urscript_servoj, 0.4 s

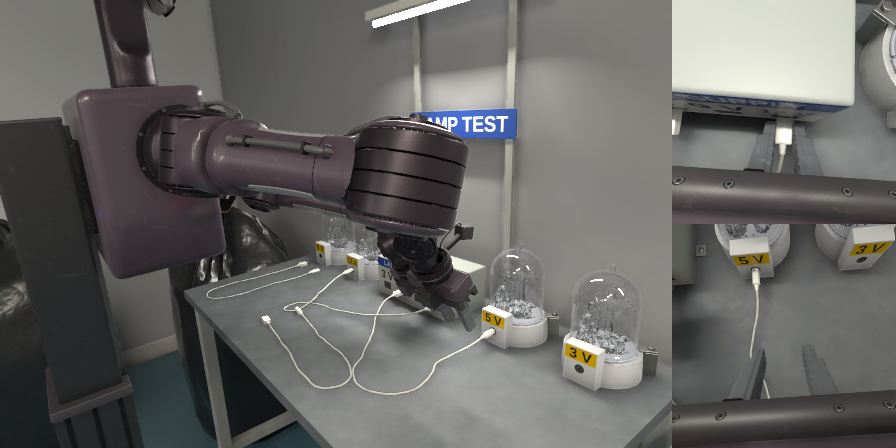R joints 78 77 -98 121 -51 -30 124, 466 -301 934, 48 0 -88, 0 -100 0, 37. L joints 61 -6 -80 48 -50 -49 120, 604 -94 847, 49 0 -87, 0 -100 -1, 17. Torso joints 781. Base. Camera -112 -792 1329, 53 81 -26, 82 -57 -7
servoj([1.3591, 1.3526, -1.7037, 2.1189, -0.8853, -0.5280, 2.1560]) # right
rq_move(168) # right
servoj([1.0672, -0.1116, -1.4034, 0.8434, -0.8700, -0.8529, 2.0991]) # left
rq_move(216) # left
set_torso([0.781])
set_base([0.000, 0.000, 0.0000])

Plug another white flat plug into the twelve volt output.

servoj([1.3577, 1.3473, -1.7043, 2.1080, -0.8826, -0.5228, 2.1519]) # right
servoj([1.0725, -0.0695, -1.5525, 0.9238, -0.6513, -0.8927, 2.0865]) # left
rq_move(254) # left
set_base([0.001, 0.000, 0.0000])
